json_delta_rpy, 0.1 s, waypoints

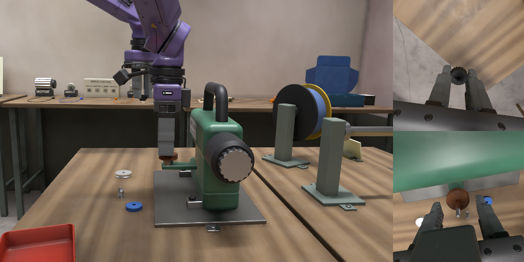R 544 -77 105, -1 0 -100, -38 -93 0, 54. L 623 258 176, 0 0 -100, -98 -21 0, 25. Base. Camera 273 -668 262, 49 85 -19, 87 -49 3

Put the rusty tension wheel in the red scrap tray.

{"right": {"position": {"x": 6.1, "y": -2.1, "z": -12.3}, "rotation": {"roll": -0.1, "pitch": -0.6, "yaw": 0.4}}, "left": {"position": {"x": -0.3, "y": 0.6, "z": 0.6}, "rotation": {"roll": 0.0, "pitch": -0.1, "yaw": -0.2}, "grip": 0.00}, "base": {"forward": -0.1, "left": 0.0, "turn_left": 0.0}}
